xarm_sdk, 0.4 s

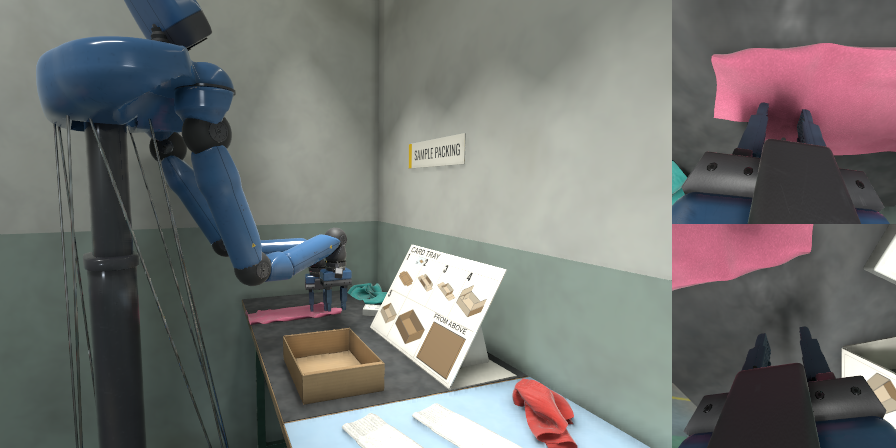R 508 -128 63, 1 1 -100, 96 -29 1, 40. L 536 28 15, 0 -1 -100, -89 45 0, 40. Base. Camera -213 -1199 462, 56 83 -10, 83 -56 -1
right.set_servo_cartesian([507.9, -127.8, 63.2, 179.6, -0.4, 73.2])
right.set_gripper_position(360)
left.set_servo_cartesian([536.1, 27.6, 14.6, -179.8, -0.3, -116.9])
left.set_gripper_position(358)
base.move(0.0, 0.0, 0.0)

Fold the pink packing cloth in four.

right.set_servo_cartesian([507.4, -128.5, 63.3, 179.9, -0.3, 71.7])
left.set_servo_cartesian([536.3, 26.3, 13.3, -180.0, -0.1, -117.1])
base.move(0.0, 0.1, 0.0)
